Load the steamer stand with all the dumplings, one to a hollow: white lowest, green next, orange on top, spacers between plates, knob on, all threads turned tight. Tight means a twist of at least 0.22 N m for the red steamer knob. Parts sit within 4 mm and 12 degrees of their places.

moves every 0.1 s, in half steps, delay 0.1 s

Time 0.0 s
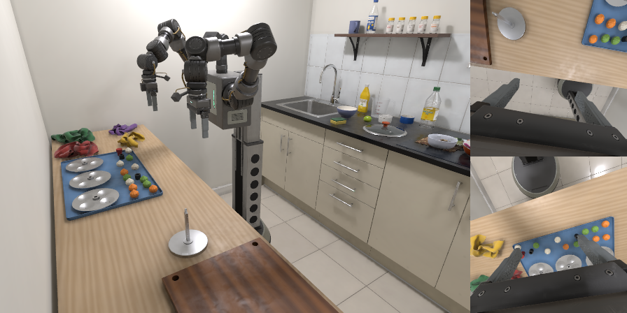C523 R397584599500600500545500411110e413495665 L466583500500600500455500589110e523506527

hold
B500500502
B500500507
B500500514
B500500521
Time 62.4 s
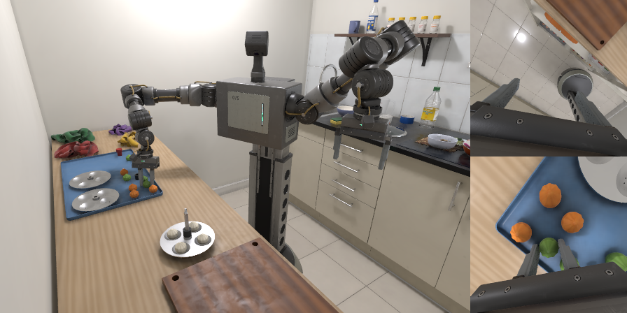C523 R400657533498598480400500509037e375569598 L586583431500600500418500557110e622506482

R500496500500500500497
R500476500
R496452498e501466504
R474438501500500500497e500458518
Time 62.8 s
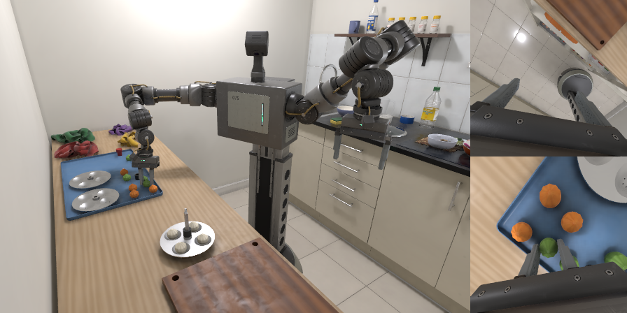C523 R400655533498598480400500509034e375568598 L586583431500600500418500557110e622506482

R447440502
R419464503
R398490502
R389504501500500500497
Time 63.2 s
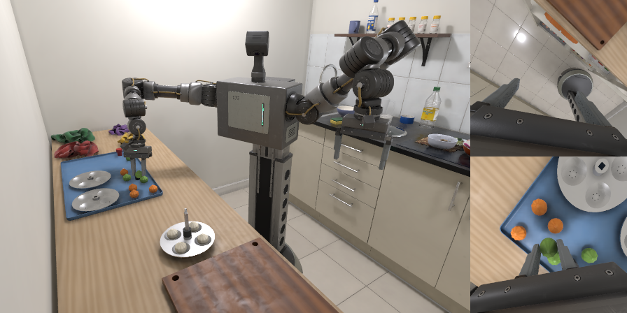C523 R390644533498598480400500509032e375562603 L586583431500600500418500557110e622506482

R388504500
R390504503
R392504502
R389504501e500496482
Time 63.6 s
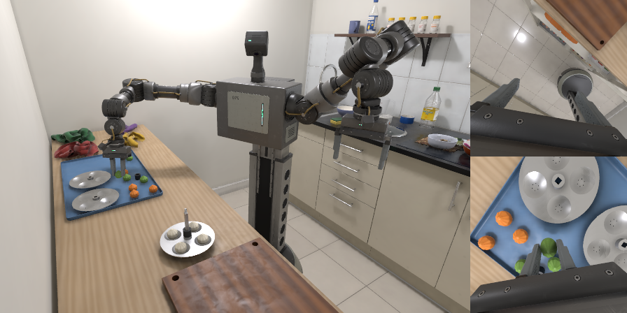C523 R367645533499598480400501508031e375563606 L586583431500600500418500557110e622506482

R391504500498500501497e503494463
R389504501
R393504500
R409502500
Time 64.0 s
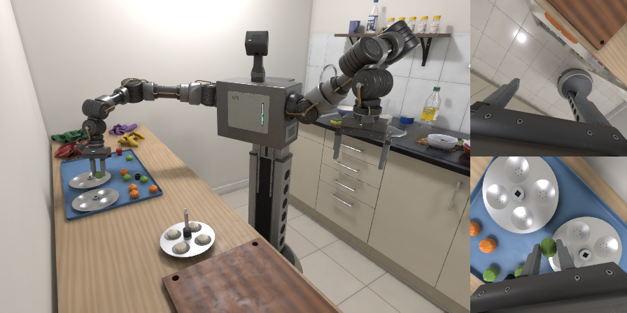C523 R341645534499598479400501508030e376563596 L586583431500600500418500557110e623506482

R433502498
R463500500
R487500500
R498500501
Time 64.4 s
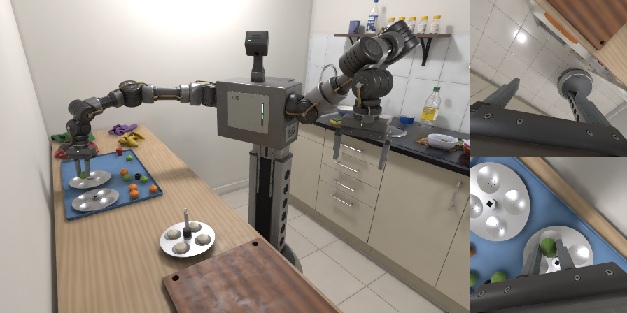C523 R329646534499598479400501508029e377564587 L586583431500600500418500557110e623505482

hold
R500504500
R500518500
R500536500
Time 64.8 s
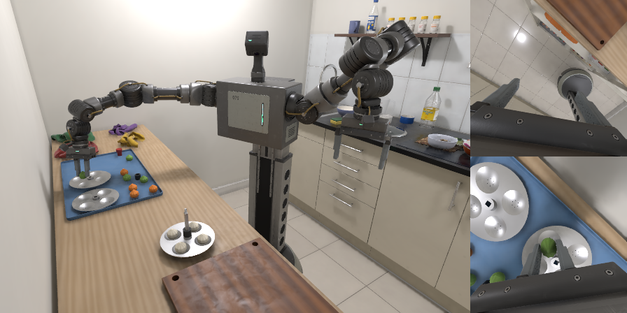C523 R329646534498598479400500508029e377564587 L586583431500600500418500557110e622505482

R500546500
R500544500500500500515
R500528500
hold
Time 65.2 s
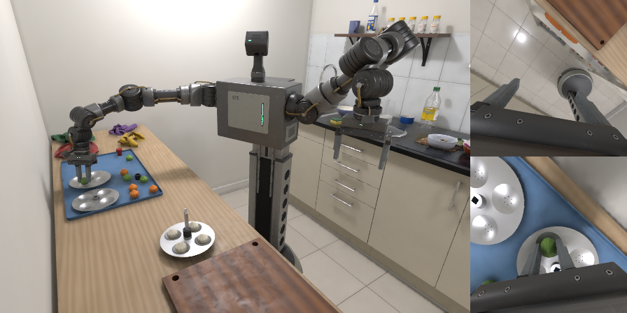C523 R329654534498598479400500508034e377569586 L586583431500600500418500557110e622505482

hold
R500494500
R503474500
R510454502500502500500
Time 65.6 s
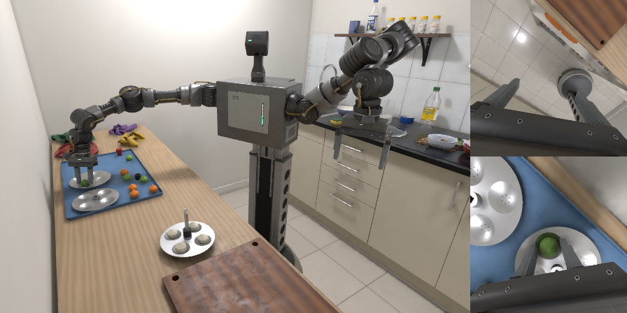C523 R329655534498598479400500508044e377570586 L586583431500600500418500557110e622505482

R545454507500504500500
R581470513500504500500
R603484518500504500500
R610496520500506500500
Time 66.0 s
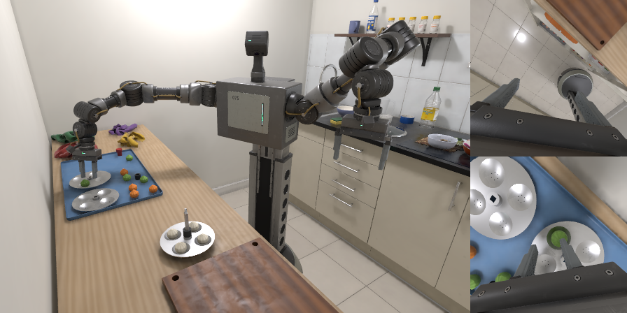C523 R340647535497598479401499511044e375564602 L586583431500600500418500557110e622505482

R612502519502508499500
R611502517500506497500
R612502519500506497500
R613504520499506498500e502498524
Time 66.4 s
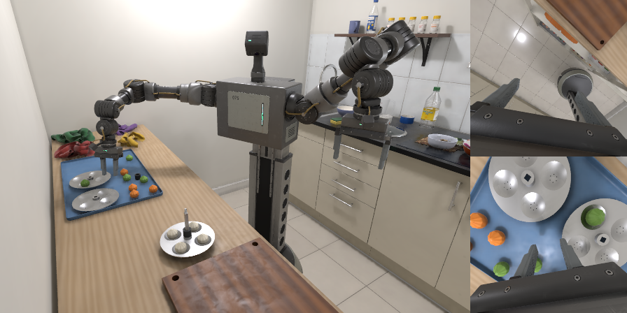C523 R360647539496598479401499515044e375565611 L586583431500600500418500557110e622505482

R615504519500506500500
R609502518502506499500
R594502513500506497500
R569502510500504497500
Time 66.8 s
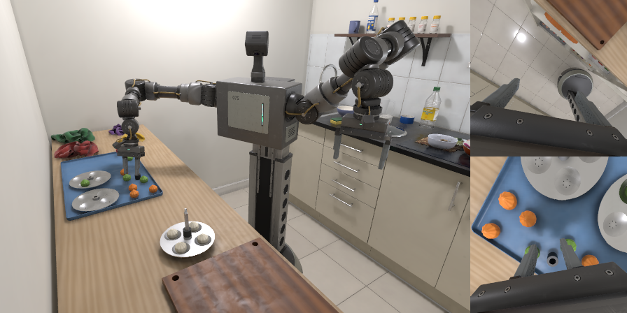C523 R383647542495598479402499520044e375564614 L586583432500600500418500557110e622506482

R539502506
R515502503
hold
hold
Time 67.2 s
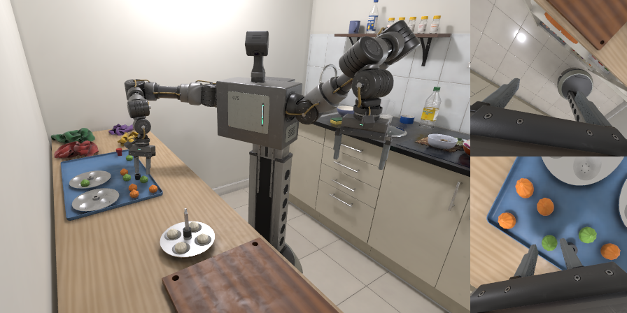C523 R393647544495598479402500521044e375565612 L586583431500600500418500557110e622506482

R498518501500500500497
R500534503
R500544503
R500542500
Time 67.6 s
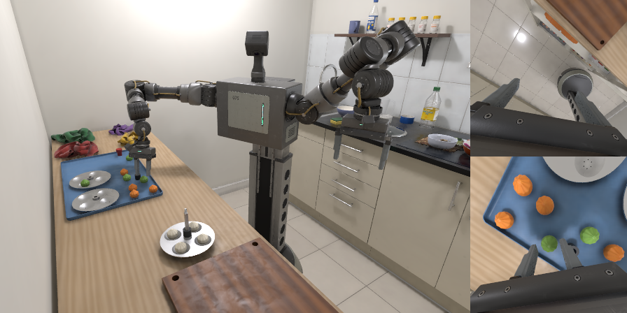C523 R393651544496598480402500521041e375567612 L586583431500600500418500557110e622506482

R500528500
hold
hold
R500498500500500500497
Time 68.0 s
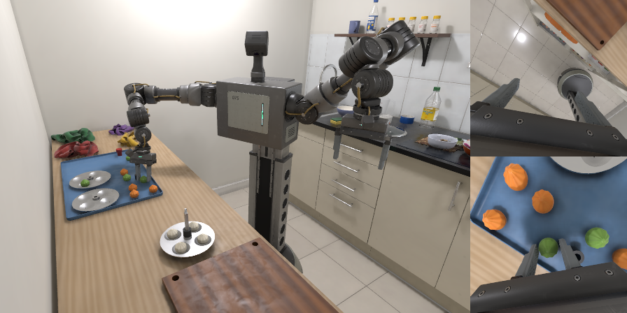C523 R393657544496598480402500521041e375570612 L586583431500600500418500557110e622506482

hold
R500500500
R500500500500500500497
hold
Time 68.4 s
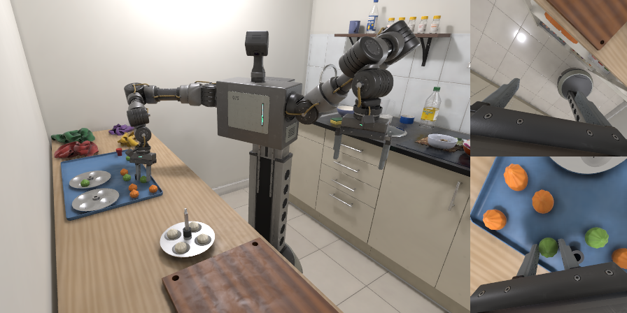C523 R393657544496598480402500522038e375570612 L586583431500600500418500557110e622506482

R500500500500500500497
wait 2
R500496500500500500497
R500472500
R496448501
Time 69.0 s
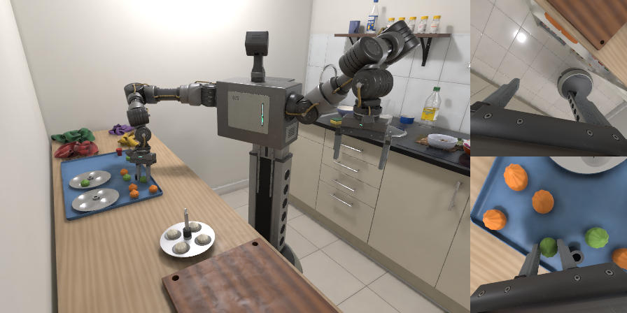C523 R393656544496598480402500522033e375570612 L586583431500600500418500557110e622506482

R471438503500500500497
R440446503e503468526
R410468505
R391492507
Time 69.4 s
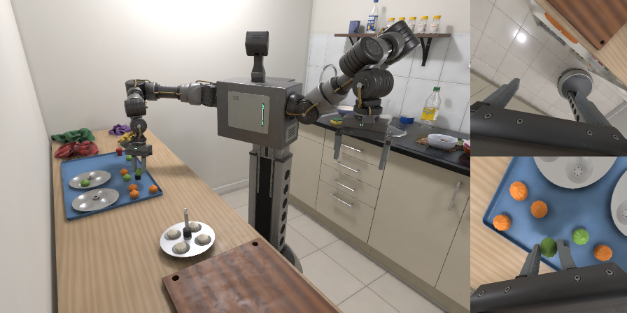C523 R387645544496598479402500521032e375564615 L586583431500600500418500557110e622506482

R383506509500500500497
R384506508
R386504507
R389504507
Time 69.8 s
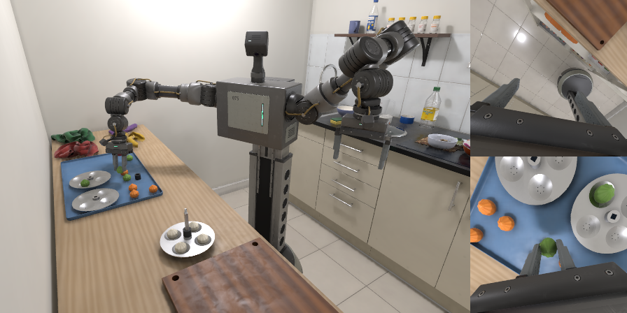C523 R364645546496598479402501521030e375564619 L586583431500600500418500557110e622506482

R403504505
R427504503
R459502501
R487500500
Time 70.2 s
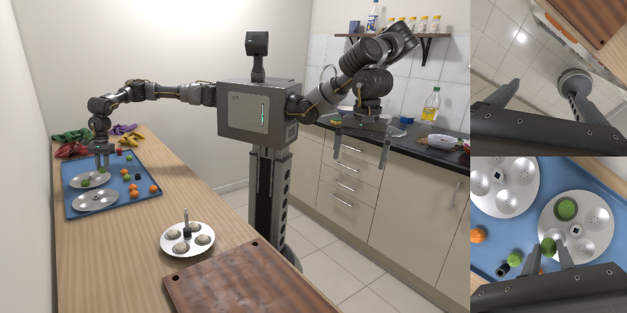C523 R344646547496598479402501521030e375565614 L586583431500600500418500557110e622506482

hold
hold
R500518500
R499538498
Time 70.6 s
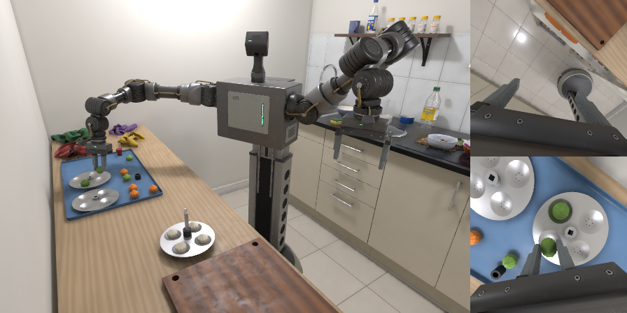C523 R342646548496598479402500521030e375565613 L586583431500600500418500557110e622506482

R500548500e501514492
R500544500500500500514
R503526500
R503510500
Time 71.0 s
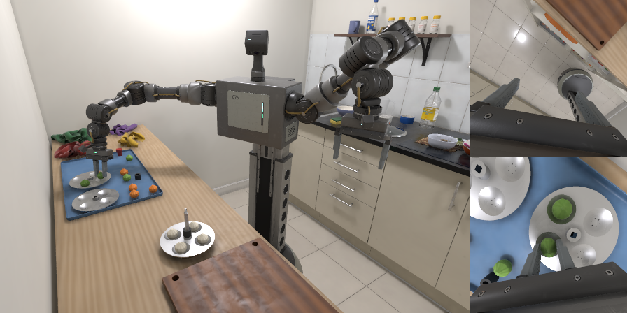C523 R342655547496598480402500521030e375568612 L586583431500600500418500557110e623505482

hold
R500494500
R500474500
R510454499500502500500
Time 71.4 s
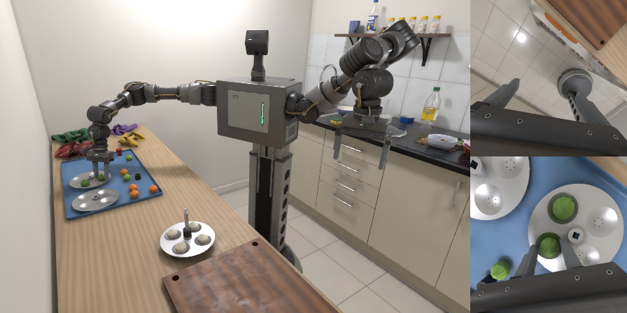C523 R342655547496598479402500521044e375568612 L586583431500600500418500557110e623505482

R544456503500508500500
R582472505500512500500
R604488507500514500500
R604498507502516499500
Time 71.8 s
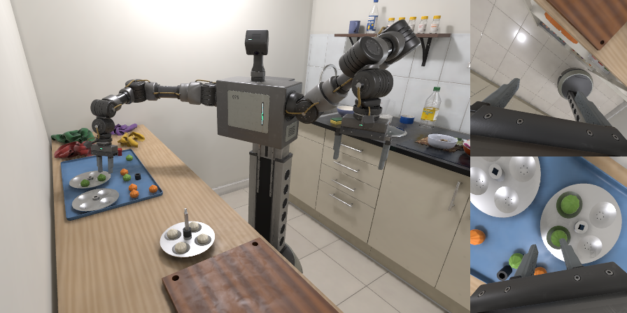C523 R351647548494598479403500526044e375565617 L586583431500600500418500557110e623505482

R590502505502514499500
R569504502502510499500
R540502501
hold
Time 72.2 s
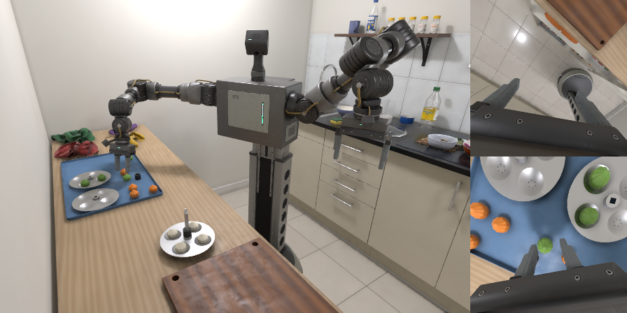C523 R369647549492598481406499535044e375566621 L586583431500600500418500557110e623505482

hold
hold
hold
R502518499
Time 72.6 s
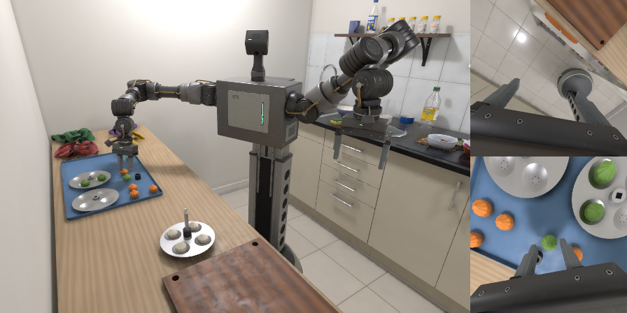C523 R371647549493598481407500536044e375566621 L586583431500600500418500557110e623505482

R503536500500502500497
R501546502e501514494
R498542501e499510498
R498526501
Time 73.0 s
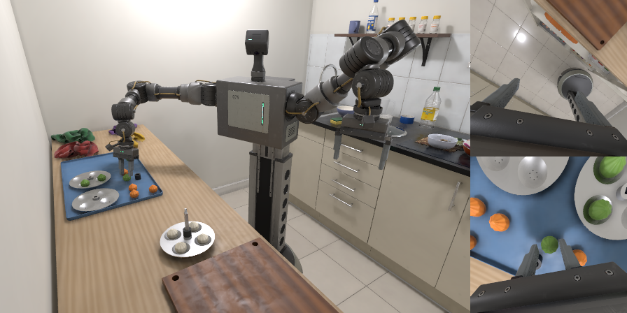C523 R371653549493598481407500536041e375568620 L586583431500600500418500557110e623505482

hold
hold
R501500502500500500497
hold
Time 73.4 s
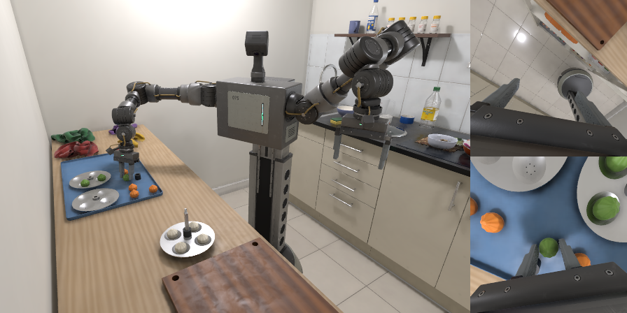C523 R371657549493598481407500536041e375569619 L586583431500600500418500557110e622505482

R500500500500500500497
hold
R500496500
R500478500500500500497
R497456500
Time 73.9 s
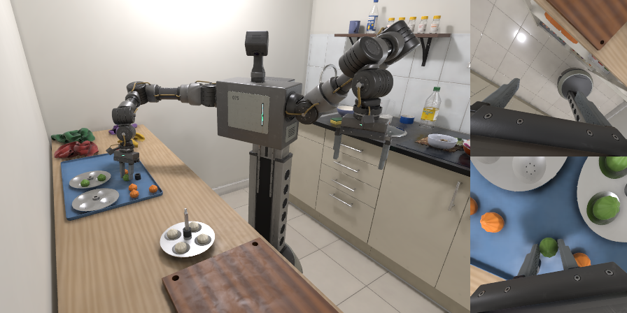C523 R371656549493598481407500536036e375569619 L586583431500600500418500557110e622506482

R480440504
R458438512500498500497
R429462521
R410490526500500500500
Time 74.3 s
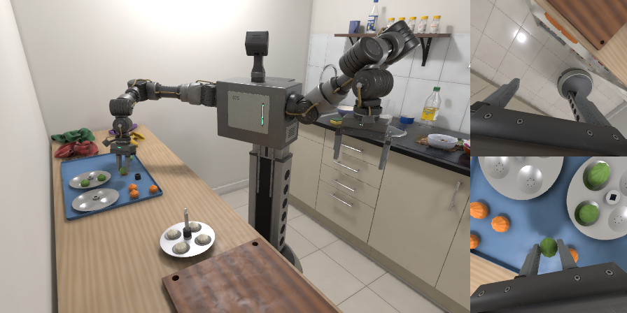C523 R365644550493598481407500536033e376565623 L586583431500600500418500557110e622505482

R400504527
R397506526500500500497
R400506527
R405504527e498492478
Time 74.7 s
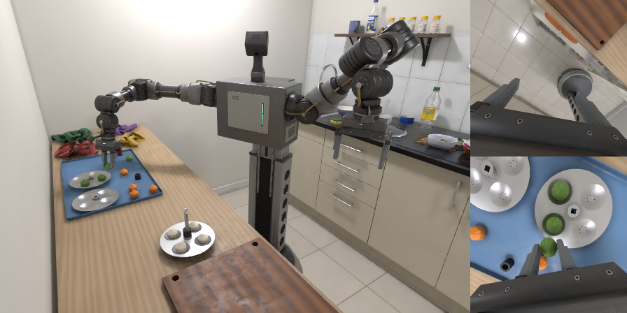C523 R347645555493598481407501536032e376565623 L586583431500600500418500557110e623506482

R420502523
R436500517
R465502508
R488502502500500503497
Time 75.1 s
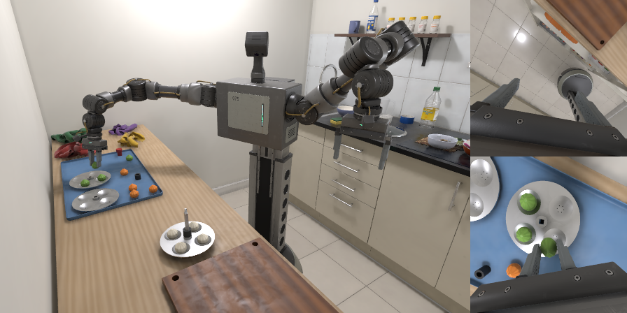C523 R330645560493598481407501536031e375564618 L586583431500600500418500557110e622506483

R500500500
hold
hold
hold
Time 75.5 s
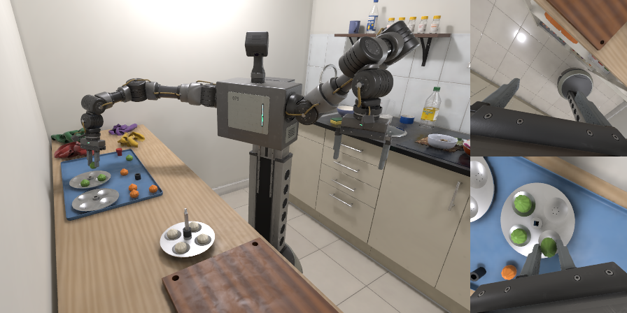C523 R329646561492598480407500536030e375565618 L586583431500600500418500557110e622506483

R500518500
R500538500
R500548500
R499544498500500500514
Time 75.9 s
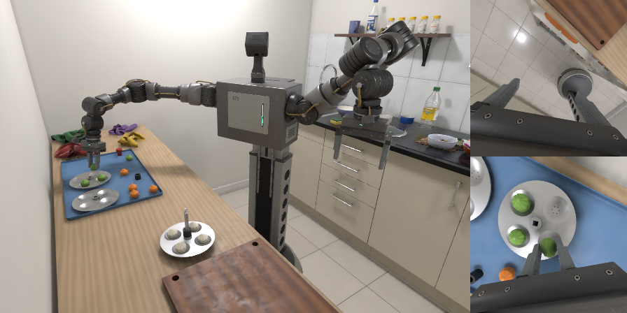C523 R329649560492598481407500536030e375566617 L586583431500600500418500557110e622506482

R500528500
hold
hold
R500494500
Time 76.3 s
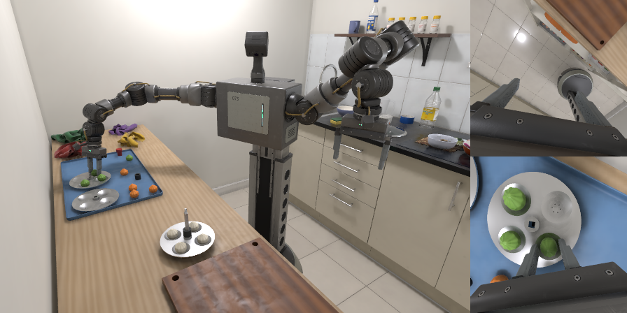C523 R329656560492598481407500536044e375569616 L586583431500600500418500557110e622506483

R500474503500502500500
R505454509
R521454540500510500500
R540470573500518500500
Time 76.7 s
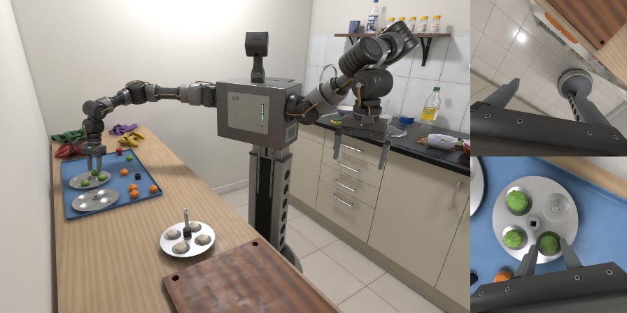C523 R329651561492598481407500536044e375567618 L586583431500600500418500557110e622506483

R551488595500524500500
R553496601499524498500
R553502601500524497500
R555504600502524499500
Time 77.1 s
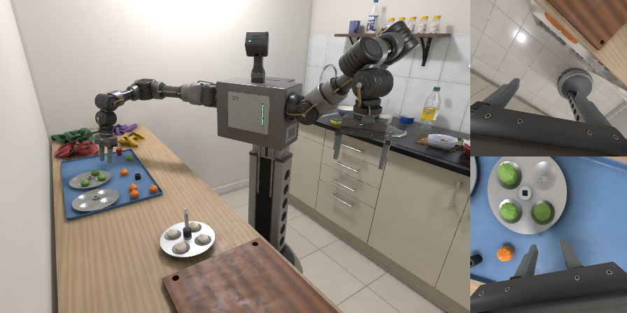C523 R338647578489598482413500550044e380568640 L586583432500600500418500557110e622506482

R554502599500526500500
R552500597500524500500
R545502585502520499500
R534502563502516499500
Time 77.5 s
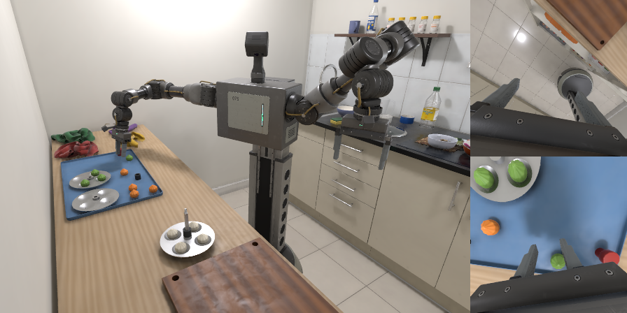C523 R350647599486598484424500565044e390572661 L586583431500600500418500557110e622506482

R520502533
hold
hold
R499500498
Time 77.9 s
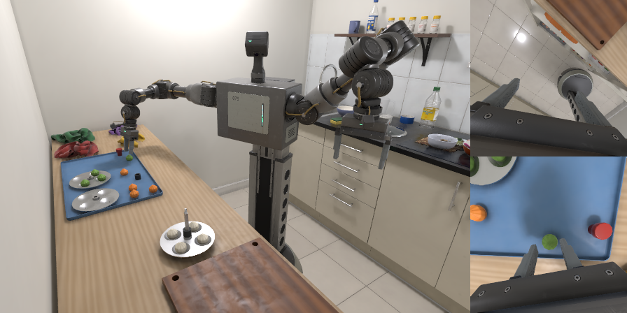C523 R354647608485598486429499570044e395573668 L586583431500600500418500557110e622506483

R500502500
R498518501
R498534501500500500497
R498544501
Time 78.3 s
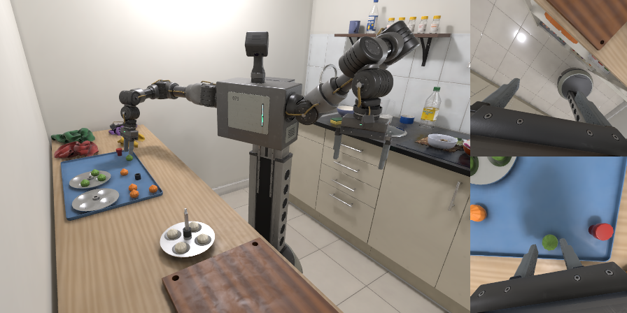C523 R354650608485598486429500570044e395573668 L586583431500600500418500557110e622506483

R498540501
R498526501
hold
hold
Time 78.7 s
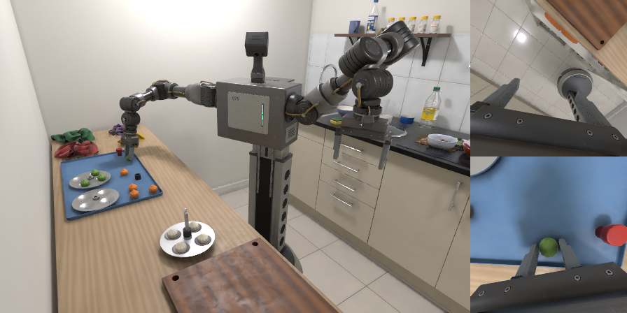C523 R354657608485598486429500570041e395573667 L586583431500600500418500557110e622506483

R500498500498500501497
hold
R500500500500500500497
hold
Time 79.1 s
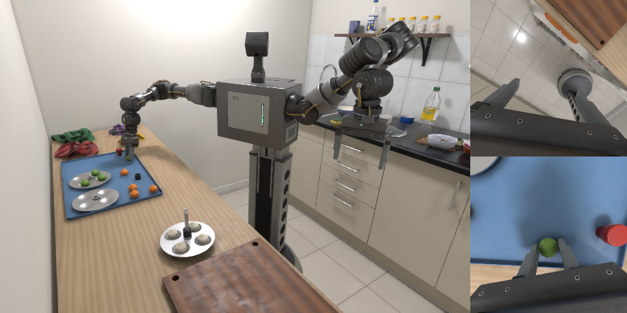C523 R354657608485598485429500570038e395573668 L586583431500600500418500557110e622506483

R500500500499500498497
hold
R500496500500500500500
R500474500500500500497
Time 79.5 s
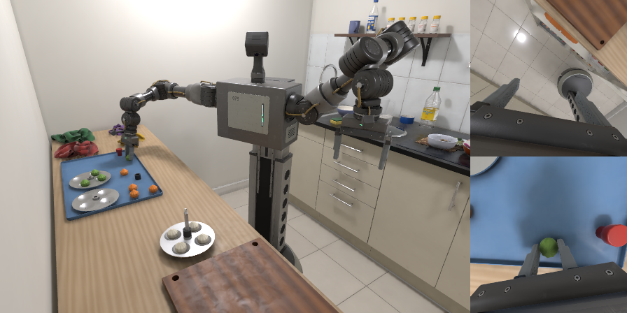C523 R354657608486598485429500570034e395573668 L586583431500600500418500557110e622506482

R499450496
R486440477
R470442452
R454466426502500499497
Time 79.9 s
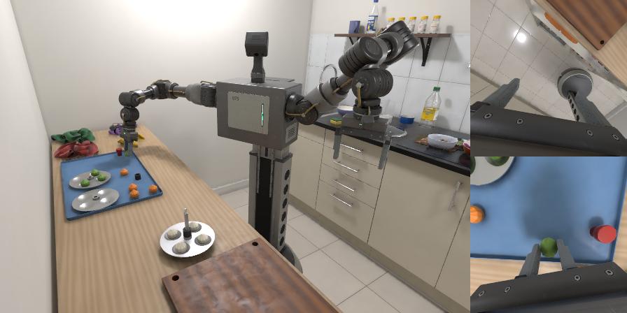C523 R353648606485598485429500570032e394573667 L586583432500600500418500557110e622506482

R444490411
R440504404e448480403
R440504404e454478398
R440502407500500503500e461478394
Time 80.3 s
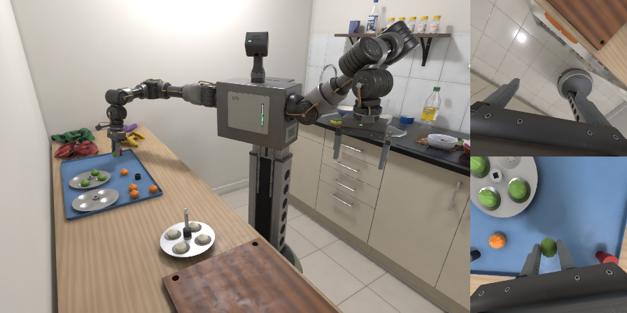C523 R342644589487598485429501570031e384569650 L586583431500600500418500557110e622506482

R440502407500500503497
R439502405
R440504404
R440504404
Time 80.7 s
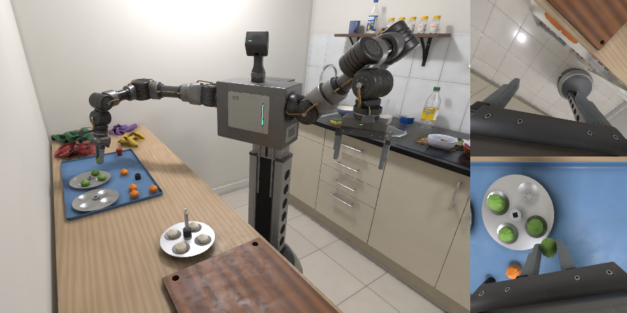C523 R330645570486598485428500570030e376566626 L586583431500600500418500557110e622506482

R443502410
R452502423
R461500441
R479500468
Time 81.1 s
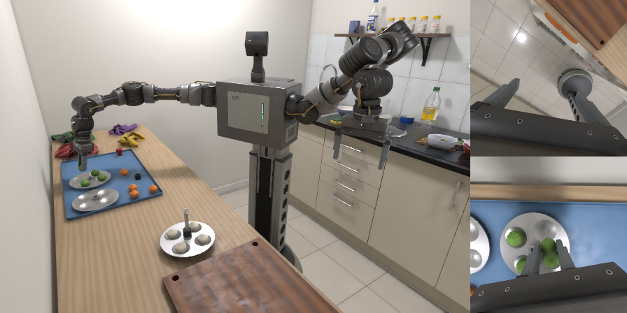C523 R318646551486598485428501570029e375566598 L586583431500600500418500557110e622506482

R491500489
hold
hold
hold
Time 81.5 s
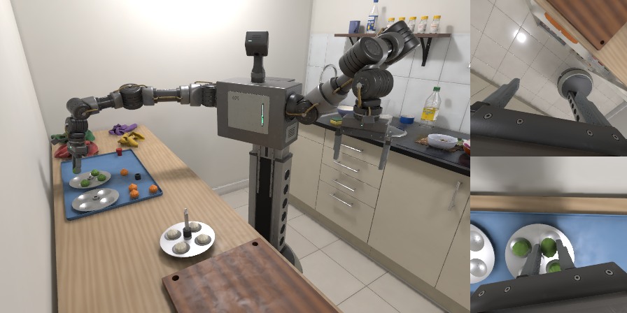C523 R315646547486598485429500570029e377567589 L586583431500600500418500557110e622506482

hold
R500518500
R501536502
R501546502
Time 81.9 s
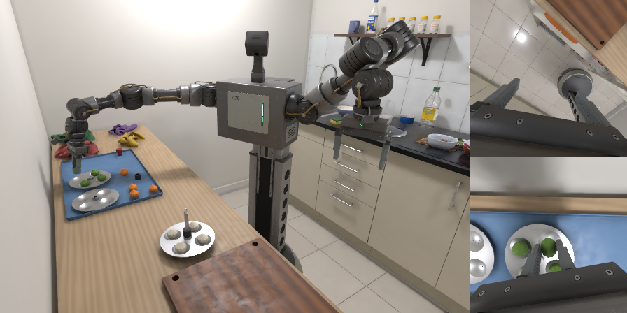C523 R315647547485598485429500570029e377568590 L586583431500600500418500557110e622506482

R500542500500500500515
R500528500
hold
R500500500
